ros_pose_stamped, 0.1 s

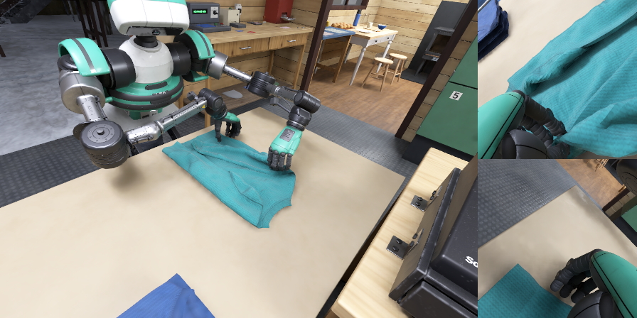R 345 149 816, 1 1 -100, -17 99 1, 41, tips 15 19 124, 21 75 125, 4 75 126, -12 75 121, -27 77 110. L 608 138 840, 0 7 -100, -10 99 7, 0, tips 18 -45 122, 23 -58 127, 3 -52 124, -13 -49 122, -28 -51 109. Base. Camera 924 -430 1331, -51 61 -61, 71 69 9
right_pose: {position: {x: 0.3448, y: 0.1490, z: 0.8156}, orientation: {x: -0.085, y: 0.996, z: 0.004, w: 0.004}}
right_gripper: {position: 0.0413}
right_thumb: {thumb_x: 0.0151, thumb_y: 0.0185, thumb_z: 0.1242}
right_index: {index_x: 0.0210, index_y: 0.0747, index_z: 0.1252}
right_middle: {middle_x: 0.0044, middle_y: 0.0750, middle_z: 0.1257}
right_ring: {ring_x: -0.0124, ring_y: 0.0751, ring_z: 0.1215}
right_little: {little_x: -0.0271, little_y: 0.0767, little_z: 0.1097}
left_pose: {position: {x: 0.6077, y: 0.1378, z: 0.8399}, orientation: {x: -0.049, y: 0.998, z: 0.034, w: 0.004}}
left_gripper: {position: 0.0000}
left_thumb: {thumb_x: 0.0180, thumb_y: -0.0453, thumb_z: 0.1219}
left_index: {index_x: 0.0230, index_y: -0.0585, index_z: 0.1266}
left_middle: {middle_x: 0.0033, middle_y: -0.0524, middle_z: 0.1241}
left_ring: {ring_x: -0.0126, ring_y: -0.0487, ring_z: 0.1217}
left_little: {little_x: -0.0280, little_y: -0.0509, little_z: 0.1093}
base: {forward: 0.0000, left: 0.0000, turn_left: 0.000}

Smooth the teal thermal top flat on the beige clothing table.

right_pose: {position: {x: 0.3452, y: 0.1491, z: 0.8122}, orientation: {x: -0.086, y: 0.996, z: 0.005, w: 0.003}}
right_gripper: {position: 0.0390}
right_thumb: {thumb_x: 0.0151, thumb_y: 0.0205, thumb_z: 0.1242}
right_index: {index_x: 0.0210, index_y: 0.0727, index_z: 0.1252}
right_middle: {middle_x: 0.0044, middle_y: 0.0730, middle_z: 0.1247}
right_ring: {ring_x: -0.0124, ring_y: 0.0731, ring_z: 0.1215}
right_little: {little_x: -0.0270, little_y: 0.0766, little_z: 0.1095}
left_pose: {position: {x: 0.6082, y: 0.1379, z: 0.8395}, orientation: {x: -0.049, y: 0.998, z: 0.034, w: 0.003}}
left_thumb: {thumb_x: 0.0197, thumb_y: -0.0718, thumb_z: 0.1070}
left_index: {index_x: 0.0198, index_y: -0.0348, index_z: 0.1163}
left_middle: {middle_x: 0.0043, middle_y: -0.0448, middle_z: 0.1201}
left_ring: {ring_x: -0.0126, ring_y: -0.0485, ring_z: 0.1216}
left_little: {little_x: -0.0279, little_y: -0.0513, little_z: 0.1093}
